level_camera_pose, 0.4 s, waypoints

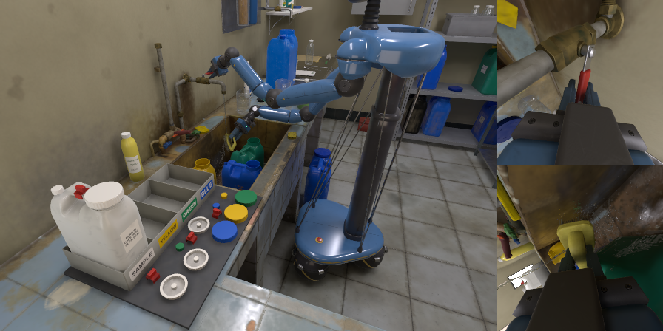R -106 767 1530, -63 60 -49, 50 80 34, 24. L -219 395 1605, -59 57 58, -41 -82 39, 20. Base. Camera 1039, -1 53 85, 100 1 0
R474692632437560451550580534024 L445599651441557558459418539020 B500500500

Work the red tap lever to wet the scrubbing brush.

R474692632437560451550580534019 L444599652434558549454418534016
